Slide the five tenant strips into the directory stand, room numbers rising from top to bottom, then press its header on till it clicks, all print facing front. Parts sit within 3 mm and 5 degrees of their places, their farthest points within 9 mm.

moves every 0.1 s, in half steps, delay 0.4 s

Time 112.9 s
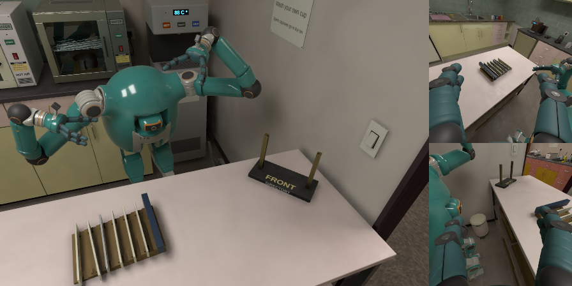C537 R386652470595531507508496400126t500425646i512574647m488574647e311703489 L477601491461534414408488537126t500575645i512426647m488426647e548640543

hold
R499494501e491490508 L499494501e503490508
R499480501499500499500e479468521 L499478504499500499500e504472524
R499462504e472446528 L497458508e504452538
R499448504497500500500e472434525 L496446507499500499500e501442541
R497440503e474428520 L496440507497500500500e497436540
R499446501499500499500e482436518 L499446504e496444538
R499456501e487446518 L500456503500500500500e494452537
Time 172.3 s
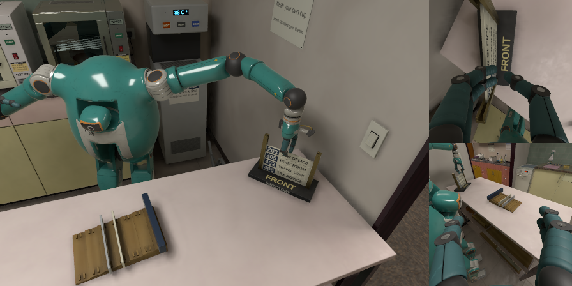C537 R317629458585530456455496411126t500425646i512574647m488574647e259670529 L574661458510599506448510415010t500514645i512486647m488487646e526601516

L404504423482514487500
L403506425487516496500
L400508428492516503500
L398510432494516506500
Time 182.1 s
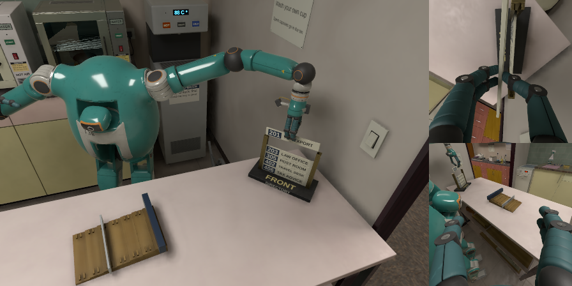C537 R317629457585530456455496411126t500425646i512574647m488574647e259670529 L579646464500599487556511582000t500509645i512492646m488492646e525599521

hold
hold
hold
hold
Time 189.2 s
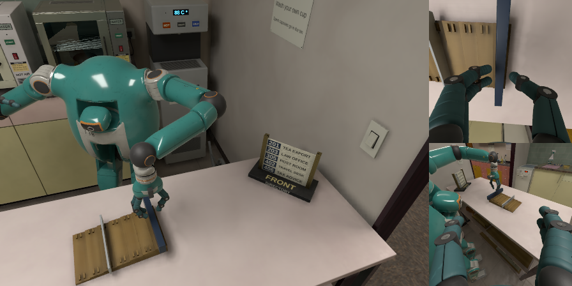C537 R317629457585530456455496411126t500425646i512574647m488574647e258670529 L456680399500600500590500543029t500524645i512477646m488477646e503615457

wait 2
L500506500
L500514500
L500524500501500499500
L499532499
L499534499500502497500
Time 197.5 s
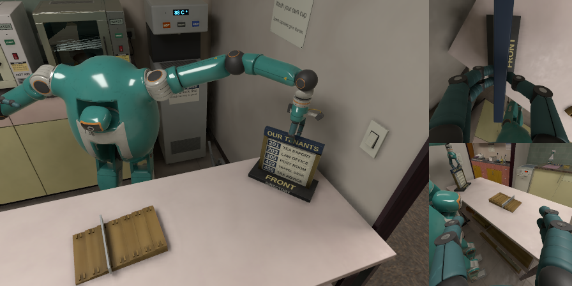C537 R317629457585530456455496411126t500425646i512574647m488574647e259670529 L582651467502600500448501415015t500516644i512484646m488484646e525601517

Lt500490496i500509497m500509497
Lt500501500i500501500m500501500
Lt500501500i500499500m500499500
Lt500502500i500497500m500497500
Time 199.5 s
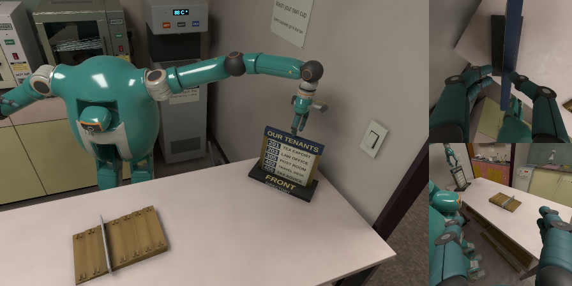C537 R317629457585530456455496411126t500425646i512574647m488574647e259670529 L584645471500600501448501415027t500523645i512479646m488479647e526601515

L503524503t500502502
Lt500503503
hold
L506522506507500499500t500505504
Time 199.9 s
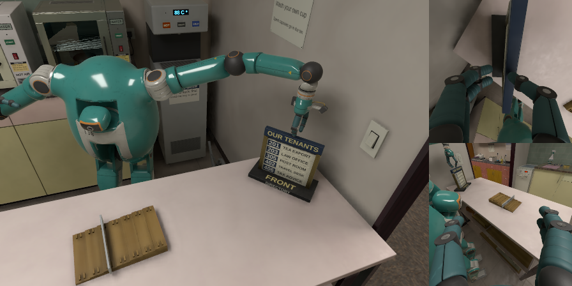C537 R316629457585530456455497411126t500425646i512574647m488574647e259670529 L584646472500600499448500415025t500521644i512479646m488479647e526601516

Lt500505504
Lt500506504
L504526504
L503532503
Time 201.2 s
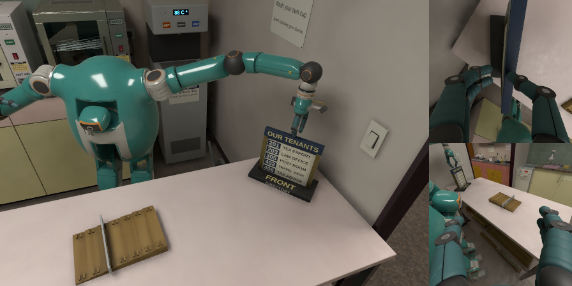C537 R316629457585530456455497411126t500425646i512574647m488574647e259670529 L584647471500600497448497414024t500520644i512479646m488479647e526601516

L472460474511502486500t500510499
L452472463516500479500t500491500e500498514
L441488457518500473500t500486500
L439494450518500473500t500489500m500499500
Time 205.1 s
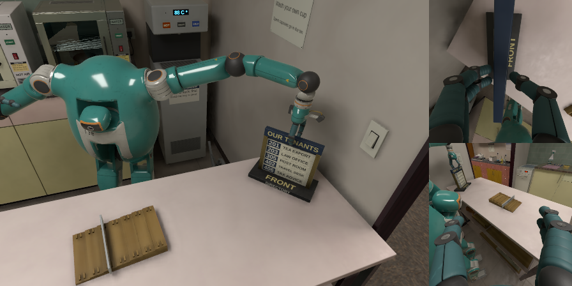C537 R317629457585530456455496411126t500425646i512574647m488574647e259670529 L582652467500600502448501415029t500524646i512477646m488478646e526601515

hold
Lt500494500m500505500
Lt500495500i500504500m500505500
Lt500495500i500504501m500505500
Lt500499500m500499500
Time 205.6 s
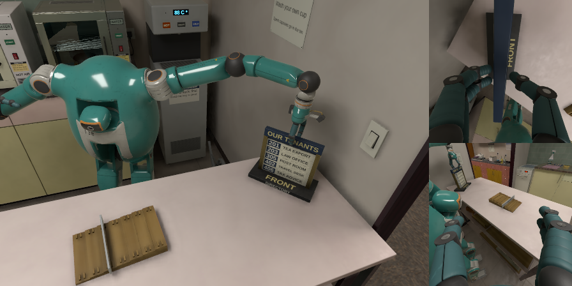C537 R317629457585530456455496411126t500425646i512574647m488574647e259670529 L582652467500600502448501415028t500523646i512478646m488478646e526601515

Lt500495498i500502499m500504499
Lt500486494i500509496m500511496
Lt500478489i500515493m500518493
Lt500477488i500517493m500519492
Lt500477489
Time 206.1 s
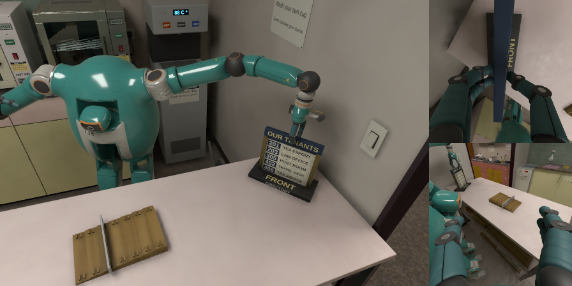C537 R317629457585530456455496411126t500425646i512574647m488574647e259670529 L582652467500600502448501415017t500517646i512483646m488483647e526601515

L500496500
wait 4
Lt500488495i500509497m500510496
L499500501t500499500i500501500m500501500
Lt500501500i500499500m500499500
L500498500t500502500i500497500m500497500
L499488499t500503500i500496500m500496500
L499474499t500508500i500492500m500492500
L497454500499500499500t500516500i500484500m500485500
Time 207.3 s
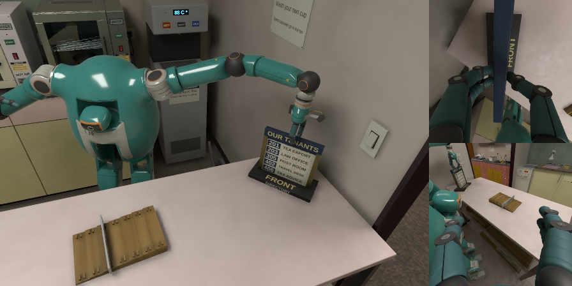C537 R317629457585530456455496411126t500425646i512574647m488574647e259670529 L582652467500600501448501415017t500517646i512483646m488483647e526601515

L490446499499500496500t500520500i500481500m500482500
L470456499496500490500i500486500
L449472497494500483500e494490574
L436480498492500477500
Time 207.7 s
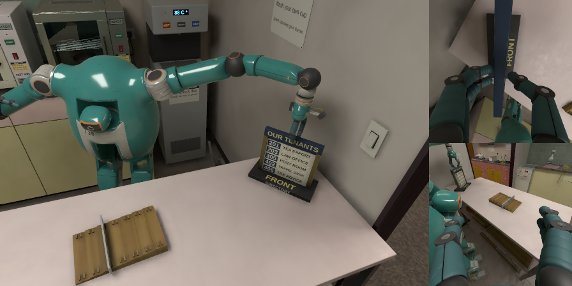C537 R317629457585530456455496411126t500425646i512574647m488574647e259670529 L582648467500600501448501415030t500523646i512476646m488477647e526601514

L425484496489500475500m500498500
L417484496489502475500
L415484494489502475500
L425488496489500477500e484500547
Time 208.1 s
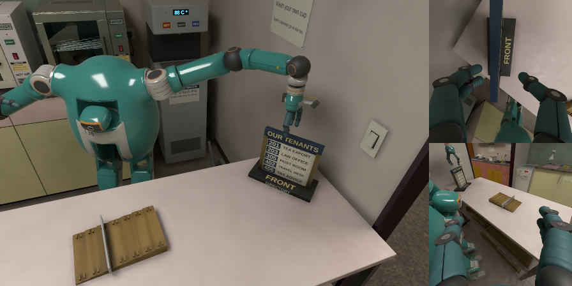C537 R317629457585530456455496411126t500425646i512574647m488574647e259670529 L574639467510599498448504414062t500541646i512461647m488461647e525599523

L446492497493500484500e491504528
L467496498497502492500
L486498500
L497500500500500500500
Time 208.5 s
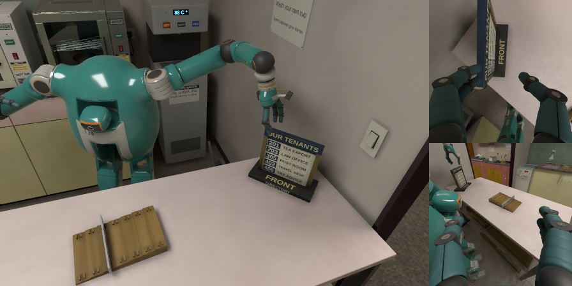C537 R316629457585530456455496411126t500425646i512574647m488574647e259670529 L558636466531595490450508414064t500541646i512460647m488460647e521597540

hold
hold
hold
hold
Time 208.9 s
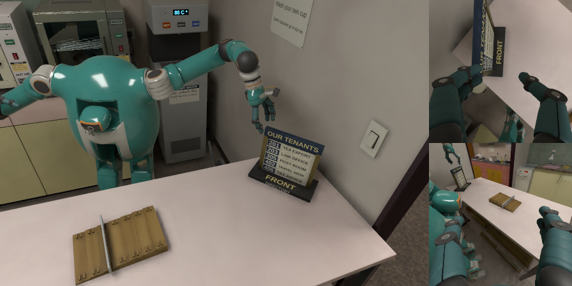C537 R317629457585530456455496411126t500425646i512574647m488574647e259670529 L552635465537592488450509414064t500541646i512460647m488460647e519597544

hold
hold
hold
hold
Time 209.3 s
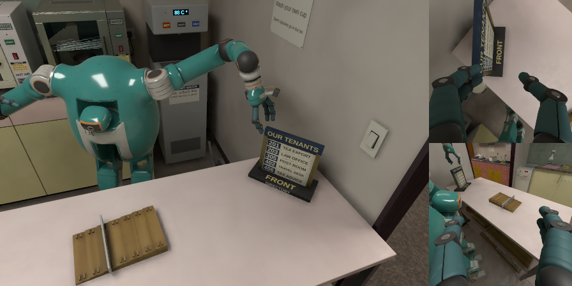C537 R317629457585530456455496411126t500425646i512574647m488574647e259670529 L552635465537592488450509414064t500541646i512460647m488460647e519597544

hold
hold
hold
hold
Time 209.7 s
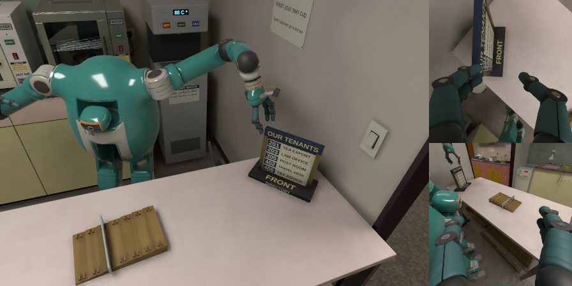C537 R317629457585530456455496411126t500425646i512574647m488574647e259670529 L552635465537592488450509414064t500541646i512460647m488460647e519597544

done
